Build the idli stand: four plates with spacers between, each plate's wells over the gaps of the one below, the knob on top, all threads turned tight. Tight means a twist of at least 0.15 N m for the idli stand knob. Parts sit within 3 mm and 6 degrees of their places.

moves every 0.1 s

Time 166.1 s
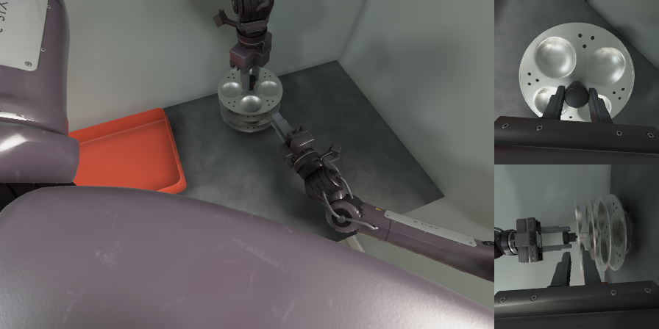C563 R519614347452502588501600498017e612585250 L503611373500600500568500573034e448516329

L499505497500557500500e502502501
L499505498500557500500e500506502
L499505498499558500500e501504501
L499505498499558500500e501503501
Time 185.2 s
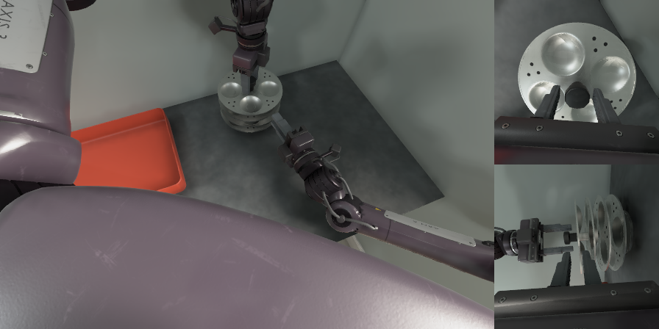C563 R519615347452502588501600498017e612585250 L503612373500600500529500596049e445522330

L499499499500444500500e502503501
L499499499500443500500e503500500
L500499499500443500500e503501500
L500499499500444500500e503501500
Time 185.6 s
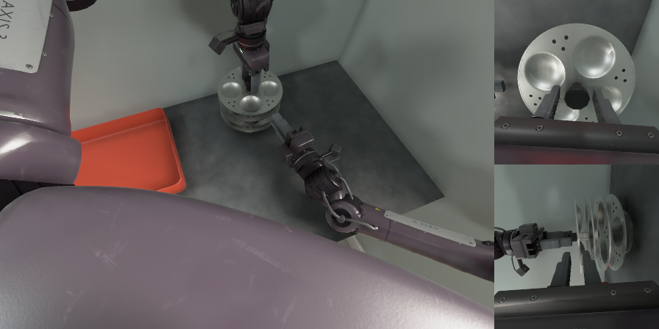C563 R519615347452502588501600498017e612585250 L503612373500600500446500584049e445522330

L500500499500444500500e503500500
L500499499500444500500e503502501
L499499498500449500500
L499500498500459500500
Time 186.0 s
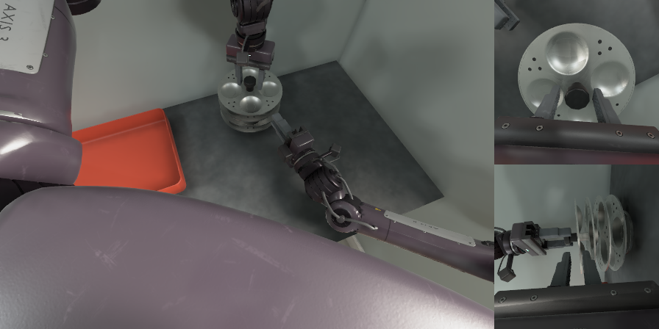C563 R519615347452502588501600498017e612585250 L502612373500600500402500520049e445523331

L499500499500474500460
L500499499500489500460
L500499499500497500460
hold
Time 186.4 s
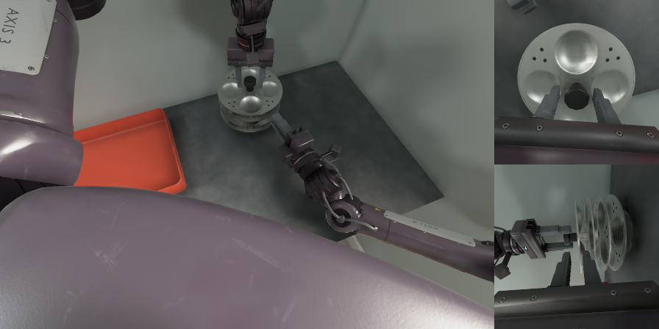C563 R519615347452502588501600498017e612585250 L503612373500600500400500503048e445525331

hold
L499500499500501500460
Le503497499
hold
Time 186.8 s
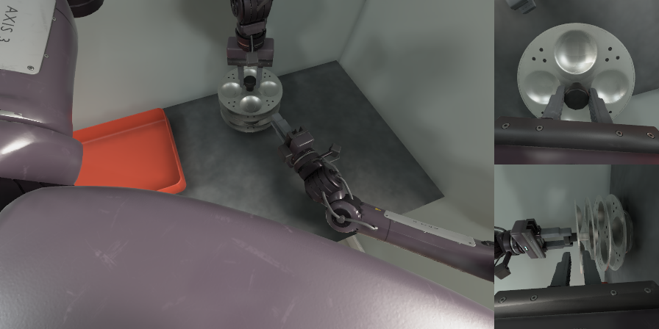C563 R519615347452502588501600498017e612585250 L502612374500600500400500504034e445524331

L500500499500507500500
L500501499500519500500
L500502499500534500500
L500502499500547500500
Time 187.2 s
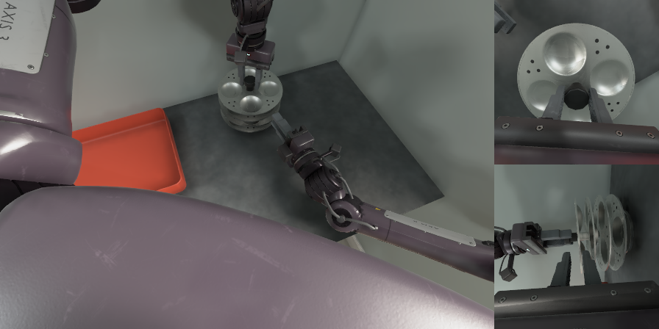C563 R519615347452502588501600498017e612585250 L503612374500600500409500541034e446523331

L500503499500554500500e506489497
L500504499500557500500
L500504498500558500500
L500504498500557500500
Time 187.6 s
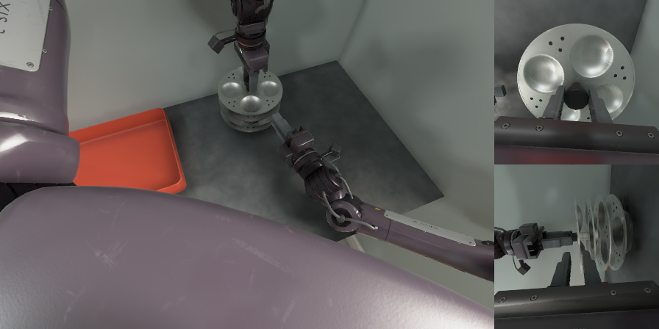C563 R519615347452502588501600498017e612585250 L503612374500600500471500596034e447517329

L500504498500557500500e504499500
L500504498500558500500e502503501
L500504498500557500500e501506502
L500504498500557500500e503503501
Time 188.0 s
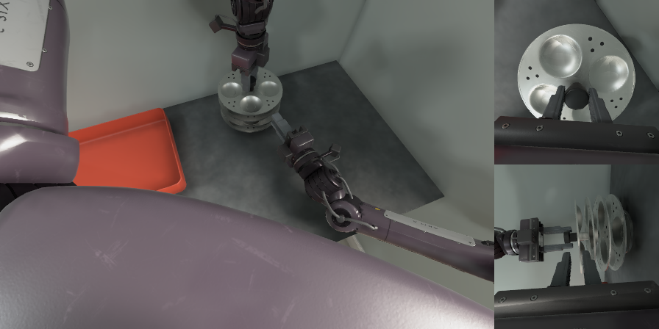C563 R519615347452502588501600498017e612585250 L503612374500600500553500585034e448517329

L500504498500557500500e503502501
L500504498500557500500e502504501
L500504498500557500500e502504501
L500504498500558500500e502503501
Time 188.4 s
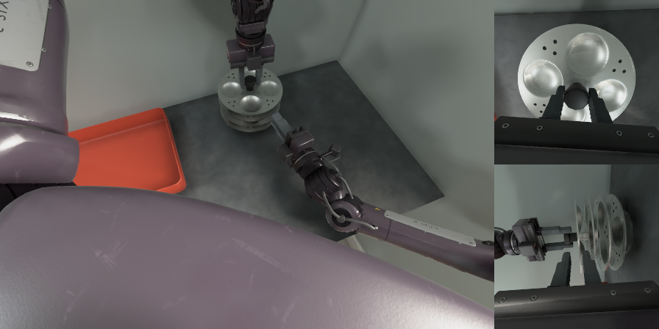C563 R519614347452502588501600498017e612585250 L503612374500600500599500514034e448516329

L500504498500558500500e502503501
L500504498500557500500e503502501
L500504498500557500500e501503501
L499504498500557500500e501505502
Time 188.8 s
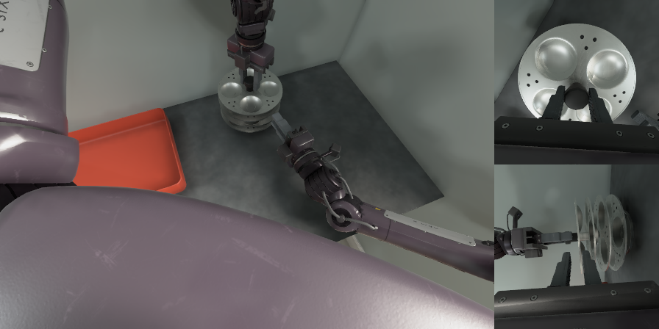C563 R519615347452502588501600498017e612585250 L503612374500600500575500434034e448516329

L499504498500557500500e503503501
L499503498500557501500e503503501
L499503498500557501500e503503501
L499503498500557500500e503503501
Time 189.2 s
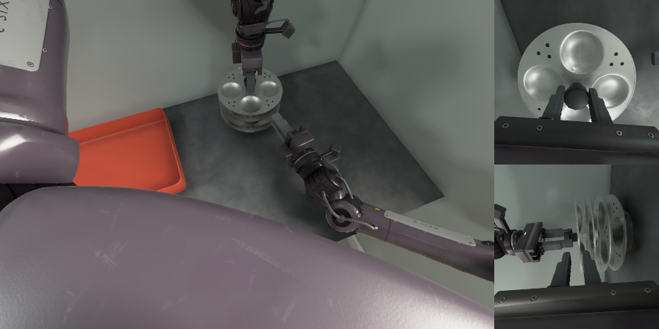C563 R519615347452502588501600498017e612585250 L503612374500600500499500400034e448516329

L499503498500558500500e502504501
L499503498500557500500
L499503498500551500500
L499503498500541500500
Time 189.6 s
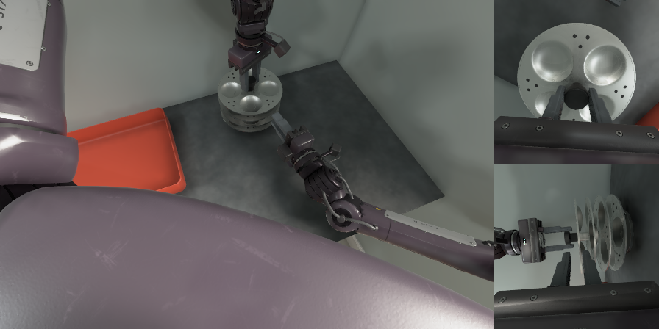C563 R519614347452502588501600498017e612585250 L503612374500600500428500431034e448514328

L499503499500527500500
L499503499500512500500
hold
hold
L499503499500500500515
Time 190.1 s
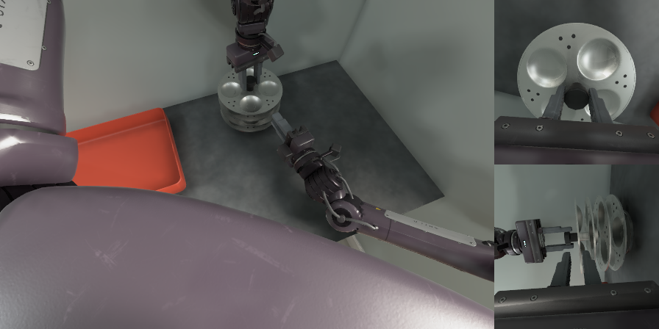C563 R519614347452502588501600498017e612585250 L503612374500600500417500444034e449513328

hold
hold
hold
hold
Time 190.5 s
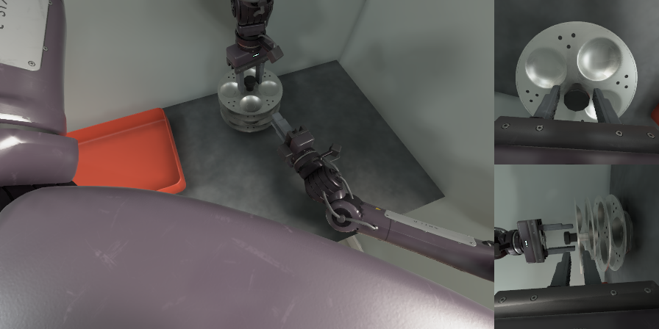C563 R519614347452502588501600498017e612585250 L502613374500600500417500444049e449513327

hold
L500498498501498500500
L500499498500487500500
L500499499500474500500
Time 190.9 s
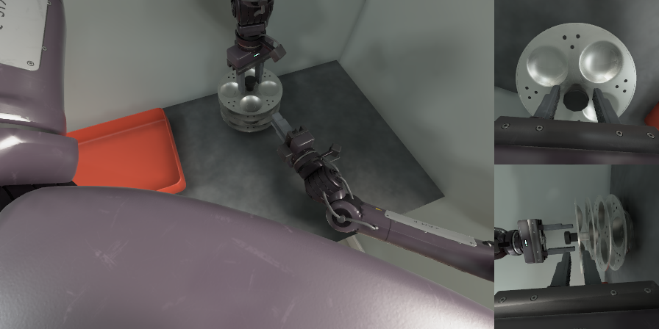C563 R519614347452502588501600498017e612585250 L503613373500600500426500433049e449514328

L500498499500460500500
L499498499500449500500
L499498499500444500500
L500498499500444500500
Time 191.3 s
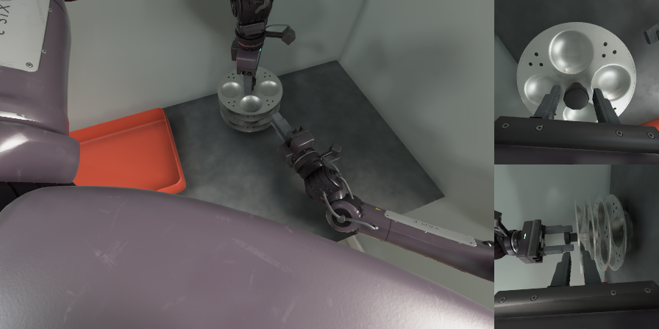C563 R519614347452502588501600498017e612585250 L503612373500600500494500400049e447518329

L500499499500444500500
L499499499500443500500e499510503
L499499499500444500500e502503501
L500499499501444500500e504499500
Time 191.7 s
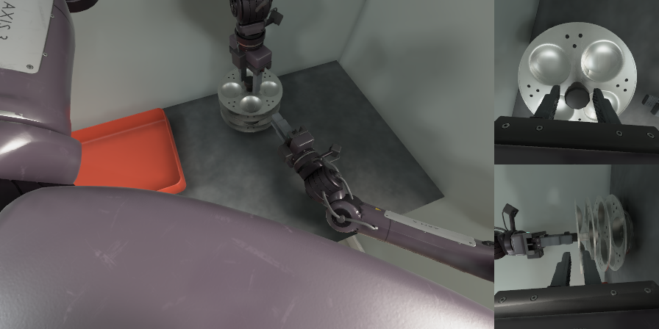C563 R519615347452502588501600498017e612585250 L502613374500600500572500430049e445522330

L501499498500444500500e504503501
L500499498500444500500e502500500
L499500499500443500500e502500500
L500499499500443500500e503500500
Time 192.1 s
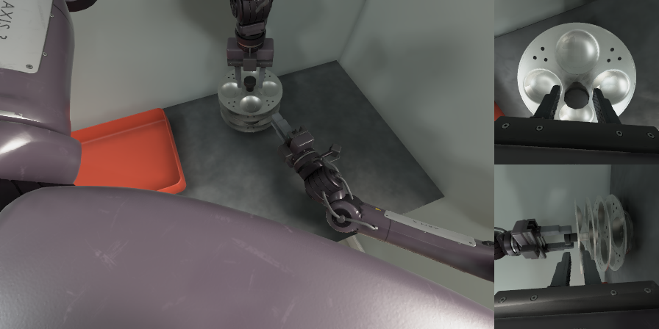C563 R519615347452502588501600498017e612585250 L502613373500600500600500509049e445522330

L500500499500444500500e504500500
L500499499500444500500e503503501
L499499499500443500500e504502501
L499500499500443500500e503503501
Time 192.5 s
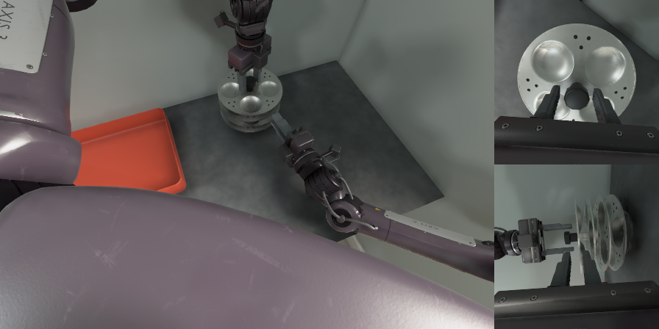C563 R519615347452502588501600498017e612585250 L502613374500600500557500582049e445522330

L500499498500444500500e503500500
L500499498500444500500
L500499499500444500500e503500500
L499500499500444500500e504499500
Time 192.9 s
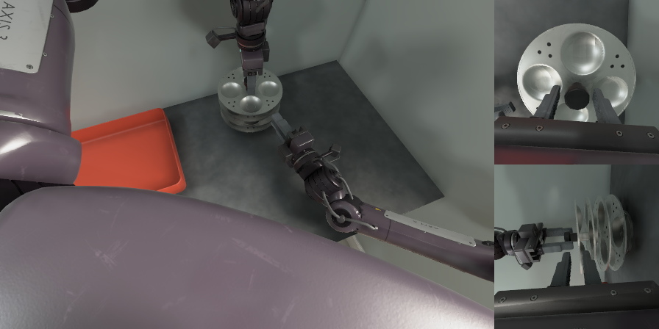C563 R519615347452502588501600498017e612585250 L502613374500600500476500597049e445522330

L500499499500443500500e504500500
L500499499500443500500e504500500
L500499499500444500500e504503501
L499499498500445500500
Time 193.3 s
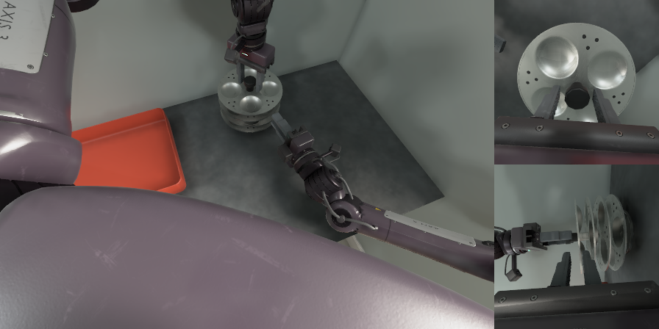C563 R519615347452502588501600498017e612585250 L503612373500600500411500545049e445522330

L499500498500454499500
L499500499500466500460e501505501
L499499499500482500460
L500499499500494500460
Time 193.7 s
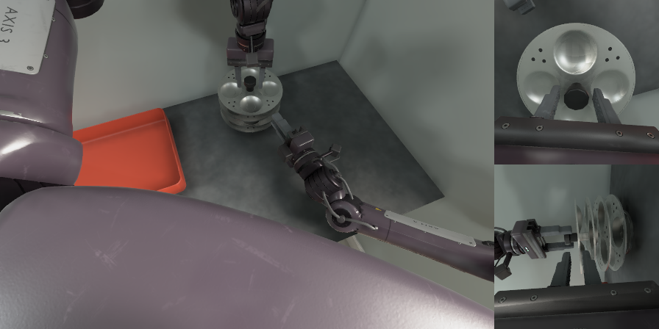C563 R519615347452502588501600498017e612585250 L502612373500600500400500504047e444524331

hold
L500499499500500500460
hold
L500500499500503500500
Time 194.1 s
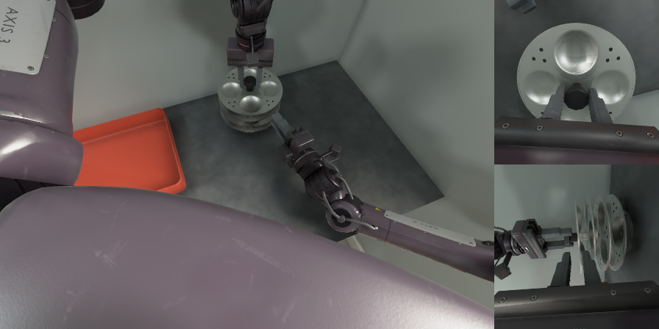C563 R519615347452502588501600498017e612585250 L503612373500600500400500504034e445525331

L500501499500513500500
L500502499500525500500
L500503499500539500500
L500504499500550500500e506492498
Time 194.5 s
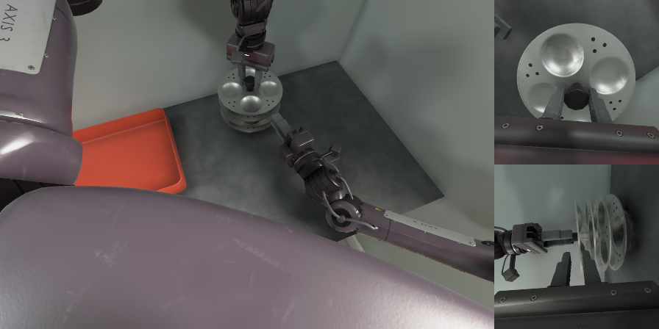C563 R519615347452502588501600498017e612585250 L503613374500600500412500548034e445523331

L500506499500554500500e507491498
L500507499500554500500e507492498
L500507499500554500500e507492498
L500507498500555500500e507494498
